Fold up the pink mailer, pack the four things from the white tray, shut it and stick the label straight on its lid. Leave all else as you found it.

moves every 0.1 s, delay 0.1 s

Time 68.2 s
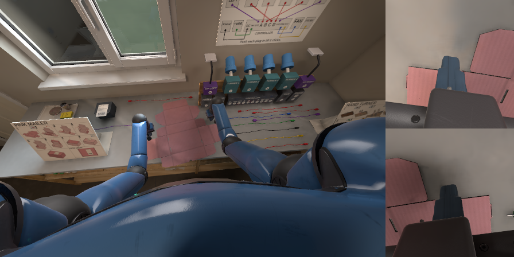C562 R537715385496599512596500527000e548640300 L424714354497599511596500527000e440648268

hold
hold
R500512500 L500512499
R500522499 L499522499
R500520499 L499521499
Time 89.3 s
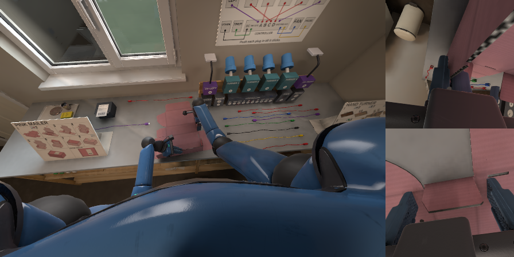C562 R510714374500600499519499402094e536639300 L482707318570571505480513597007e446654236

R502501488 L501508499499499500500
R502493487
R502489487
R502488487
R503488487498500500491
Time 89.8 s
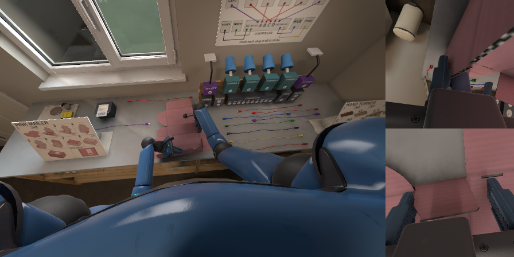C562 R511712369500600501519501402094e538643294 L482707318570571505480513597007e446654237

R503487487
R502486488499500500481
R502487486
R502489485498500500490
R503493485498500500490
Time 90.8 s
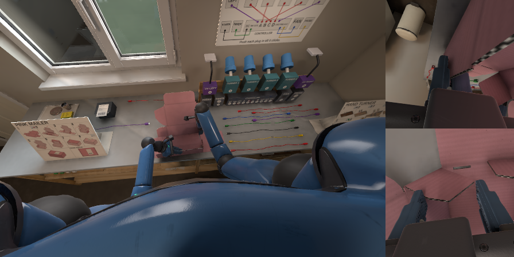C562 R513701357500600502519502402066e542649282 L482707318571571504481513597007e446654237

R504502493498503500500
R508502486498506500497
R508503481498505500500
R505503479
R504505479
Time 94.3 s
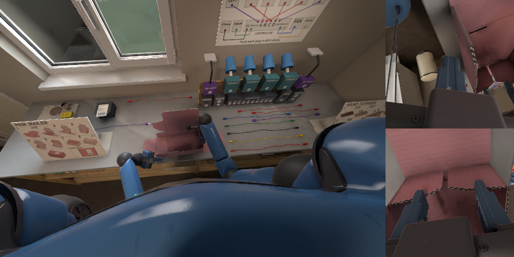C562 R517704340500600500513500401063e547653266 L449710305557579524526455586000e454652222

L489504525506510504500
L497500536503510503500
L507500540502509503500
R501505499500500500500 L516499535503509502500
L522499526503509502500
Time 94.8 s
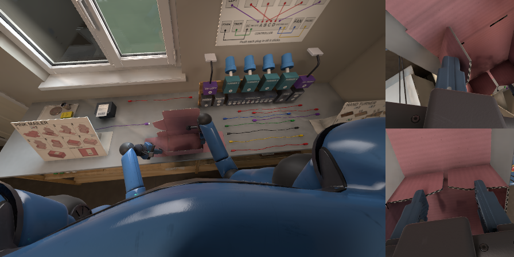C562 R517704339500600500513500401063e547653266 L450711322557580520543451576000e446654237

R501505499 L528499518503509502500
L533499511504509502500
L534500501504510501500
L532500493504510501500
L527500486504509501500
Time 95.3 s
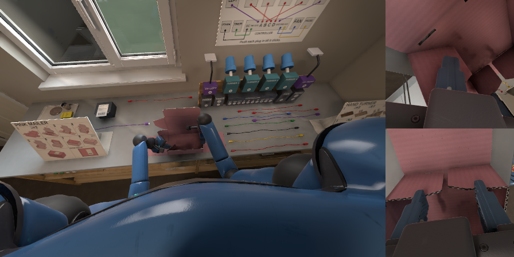C562 R517703339500600500513500401063e547653266 L465711327557581515557448564000e445654240

L520500485504509501500
L513500488505509501500
L507500492505510501500
L502501498506510501500
L496500504506509501500
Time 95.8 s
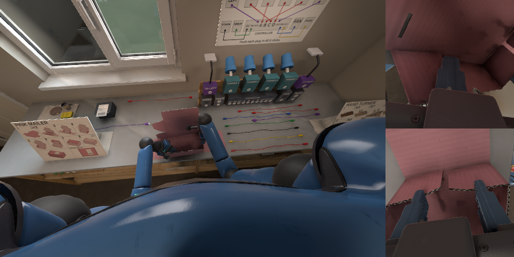C562 R517703340500600500513500401063e547653266 L473711321557581512568445547000e446654235

L486492513504505500500
L476483519
L469475516
L465475511501501500500
L462488514505504498500
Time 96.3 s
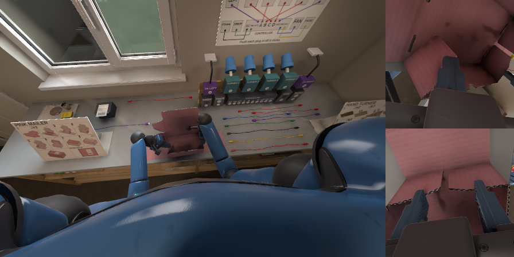C562 R517703339500600500513500401063e547653266 L462703327558580513571442540000e445654241

L459502521510508495500
L459511524512509494500
L461514526513509494500
L464515528513509494500
L468514529512509494500
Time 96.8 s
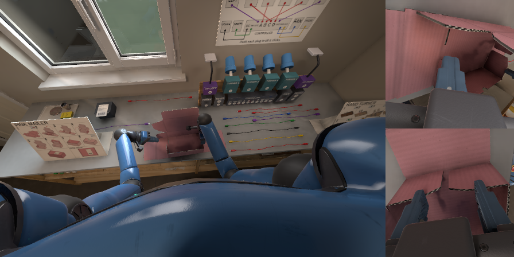C562 R517703339500600500513500401063e547653266 L440705339569570519569429516000e437651256

L477511529510508496500
L487508529508506497500
L492507528507505497500
L496505518505503498500
L498502507
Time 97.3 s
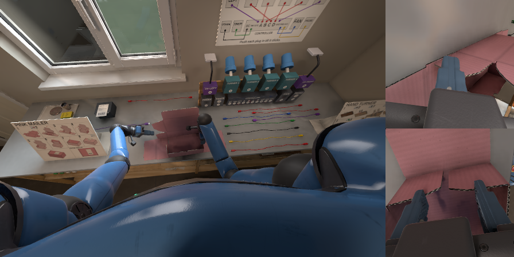C562 R517703339500600500513500401063e547653266 L431710355577561521563422494000e422640279

hold
hold
L517501503
L531501504500499501500
L526501495502498503500
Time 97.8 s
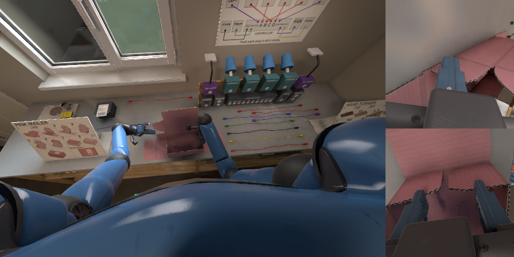C562 R517703340500600500513500401063e547653266 L435711356577561521563422494000e422639281

L514501484505498506500
L508501477508497510500
L507501476509496513500
L511501476507496516500
L515501479504495517500
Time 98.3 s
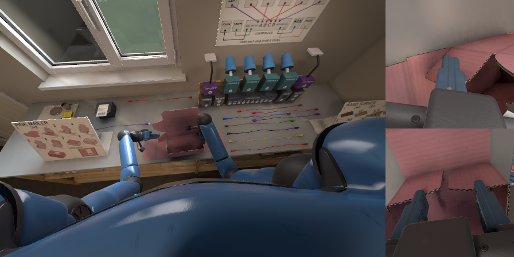C562 R517703340500600500513500401063e547653266 L442711346563570533576436490000e436650259

L519501482502494517500
L523501486502493517500
L527501492502493517500
L530501497502494515500
L531500505502495512500
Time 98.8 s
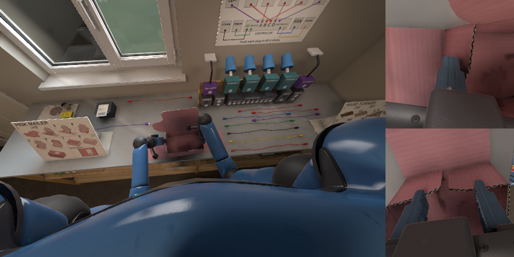C562 R517703340500600500513500401063e547653266 L456711339530585543595467499000e446654234

L531501513502495510500
L527500523502496509500
L522500528502496508500
L513499523
L505500513
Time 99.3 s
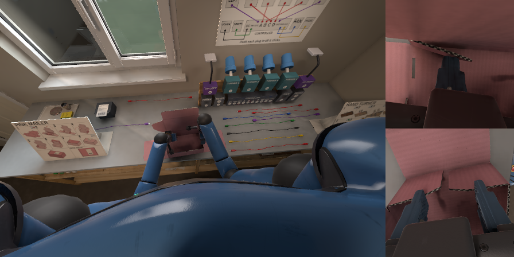C562 R517703340500600500513500401063e547653266 L469711348513587548598482505000e446654240

L500500503500500500500
L497498495500500500520
L491492483
L484484474500500500540
L481477477500500500540
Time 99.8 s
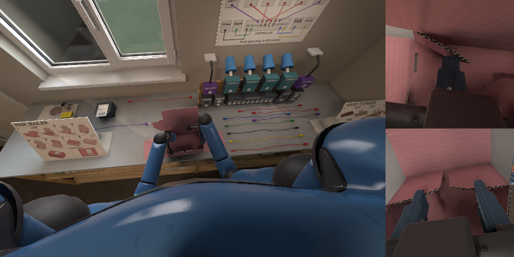C562 R517703340500600500513500401063e547653266 L466708344513587548598482505000e446654239

L481474483500500501540
L486483483496498505540
L492493479493496509528
L495497477492495510500
L495497478492495510500
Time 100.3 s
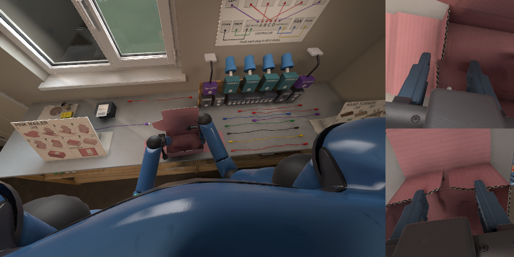C562 R517703340500600500513500401063e547653266 L459699333503590543599492510050e445654230

L497498487495496507500
hold
hold
hold
hold
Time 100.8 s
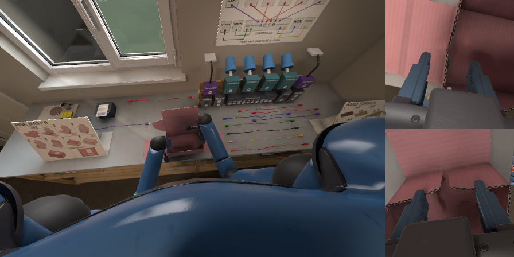C562 R517703340500600500513500401063e547653266 L458698328494593537599500514050e444653229

hold
L499517509500501500500
L498534517
L498537517
L498531514500500500485
L499522510
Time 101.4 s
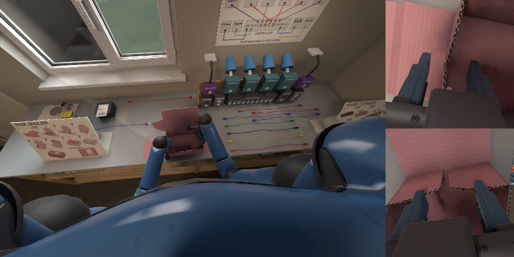C562 R517703340500600500513500401063e547653266 L457713335494593537599500514050e445654234

L501513506
L501506503
L501502501
hold
L500500500500500500465
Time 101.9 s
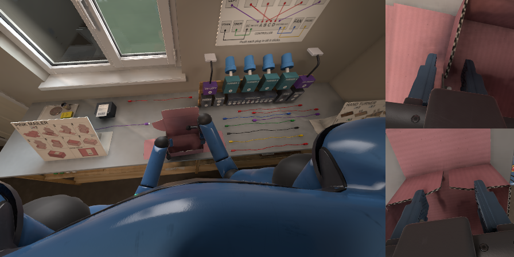C562 R517703340500600500513500401063e547653266 L457716336495593537599500514035e446654236

hold
L500500501
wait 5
L500500502
hold
hold
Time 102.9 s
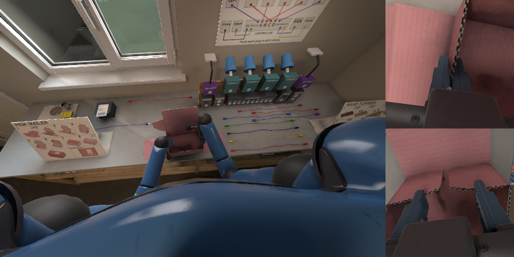C562 R517703340500600500513500401063e547653266 L457716336495593538599500513006e446654236

hold
R501496499
R503487499500499500492
R516480499504495503500
R531480497506490505484
R535489498507487506500
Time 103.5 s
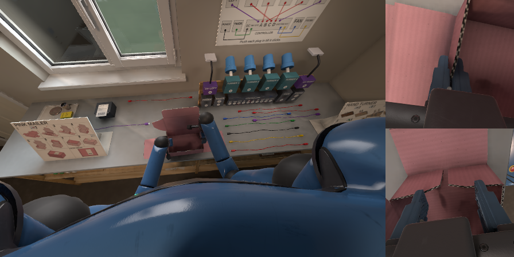C562 R520698339498600502516502401063e549653263 L457716336495593538599500513006e446654235

R531498501508485507487
R527505503508484507500
R525508505507484506493
R524509505507484506500
R523509504507485506493
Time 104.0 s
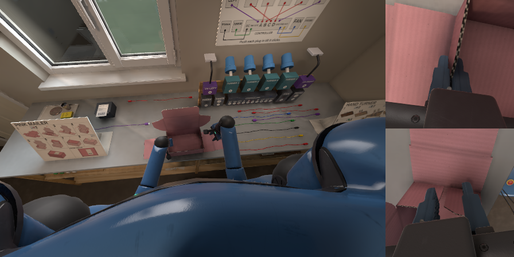C562 R536697340483598513541519411032e552654253 L457716336495593538599500513006e446654236

R523509504508485506500
R524510504508484506492
R524510503507484506500
R523510504507484506493
R523510504507484506500 L499500500500500497500
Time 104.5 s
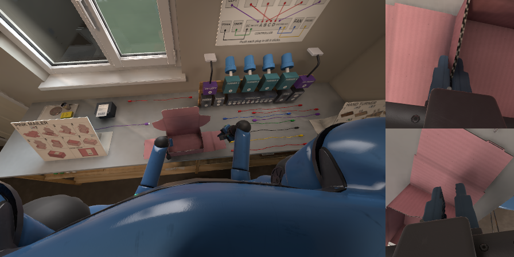C562 R549703342466592519562537431017e552654253 L457716336495593538599500514006e446654236

R523510503507484506496 L498499500500500495500
R523509503507484506500 L498499500501500493500
R522510503507484506495 L499500500501500492500
R521511503507485506500 L498500500501500492500
R520513502507485506500 L498499500501500493500
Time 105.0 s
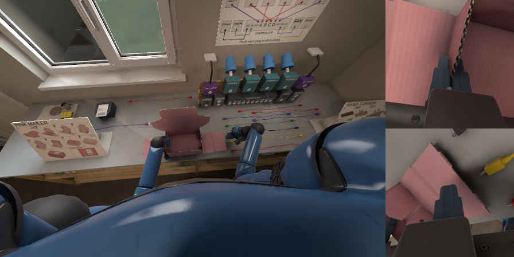C562 R563709344447583518574555461000e558653264 L456716336505592539599489513006e446654234

R517518501507485505500
R513521501507486505500
R507514501504491503500
hold
hold
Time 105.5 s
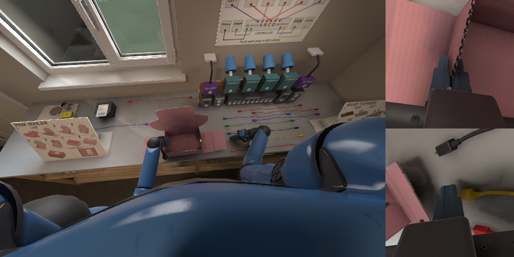C562 R570717344437576514574565484000e564651272 L456716336509592539598485513006e445654234

L500500499
hold
hold
L500500499
L500500498
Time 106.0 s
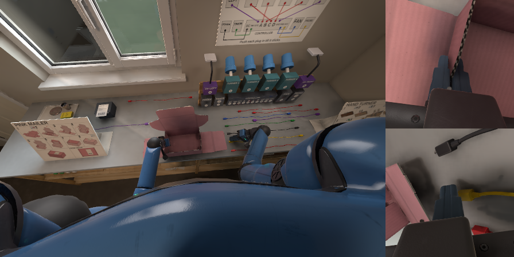C562 R570717344437577513575564484000e565651272 L456716336509592539598485513006e446654234

hold
hold
hold
R486506485500504500500
R472511473500508500500
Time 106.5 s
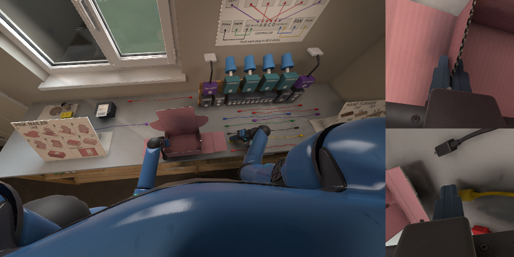C562 R569717344437577514575564483000e565651272 L456716336509592539598485513006e446654233

R465508482
R466502498 L500500499
R478488505500498500500 L502500500500500503500
R489477502500496500510 L503501501499500508500
R492470500500494501500 L503502502499500510500
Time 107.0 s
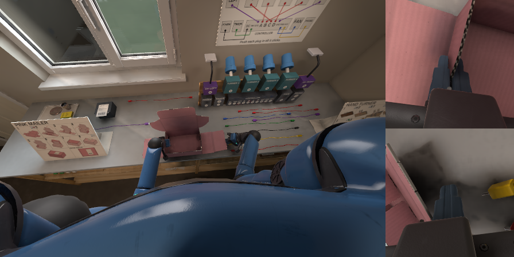C562 R555716339438577516574564480000e556654260 L456716336505592539598489513006e446654234

R489469498500492501535 L503503500499500510500
R486472498500491500500 L501503499499500506500
R484477498500490500540
R482482500502490500532
R479485501504489498533
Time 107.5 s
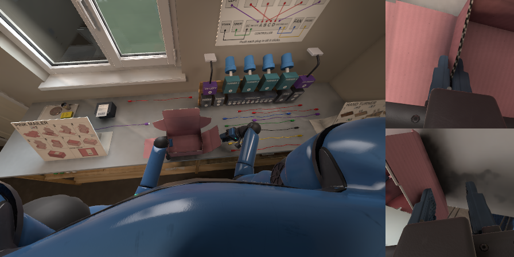C562 R546701338437577506577564495056e555654260 L457716336496592538599499513006e446654236

R475487501504489496500
R472489502504490495500 L500503499499500501500
R468490501504494493500
R466491499503498491503
R470493498504501489500
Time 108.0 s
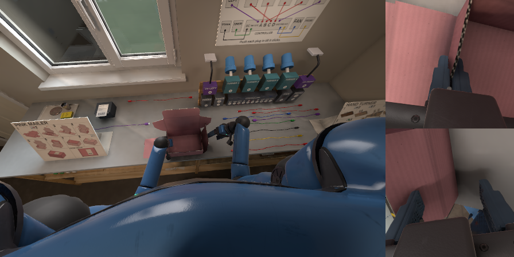C562 R530695338447584503584553510078e553654257 L457716336496592538599499513006e446654235

R477495499505502488500
R487497499503501492500
hold
hold
hold
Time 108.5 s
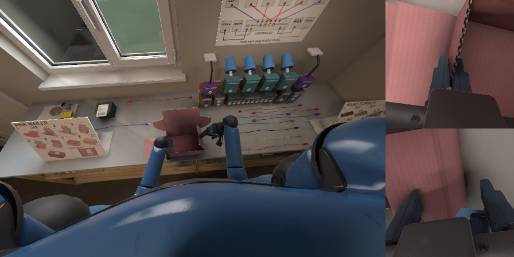C562 R524693338458590508590541511077e552654254 L457716336496592538599499513006e446654236

R493501505503499494500
R486503508505499487500
R484506506506500484500
R486508502506502484500 L499503500
R489511499506503484500
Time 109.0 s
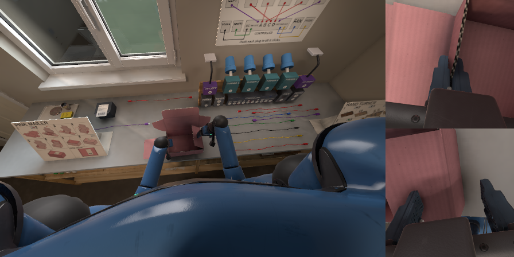C562 R519695340476596515596523514078e552654255 L457716336496592538599499513006e446654236

R491513499506503485500
R491517500504503489500
R491520502502502493488
R492520503500501496500
R494518502500500499477
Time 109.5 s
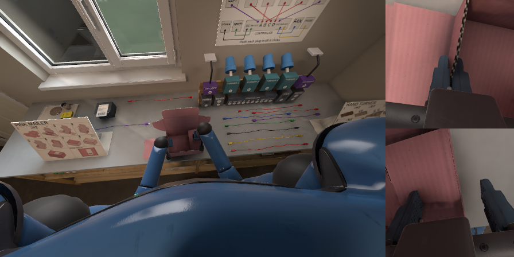C562 R514704340498597523600500510078e551654255 L457716336495592538599500513006e446654236

R497518500
R500519499500500500479
R502519500
R502519500499500500497
R502518500
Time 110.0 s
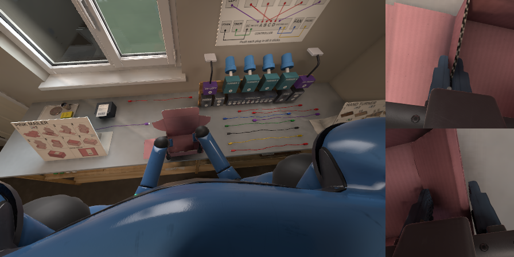C562 R513714340498597523600500509046e551654256 L457716336495592538599500513006e446654236

R502516500500500500484
R504509501
R504504501500500500490
R506503501500500499490
R507503501500500498490
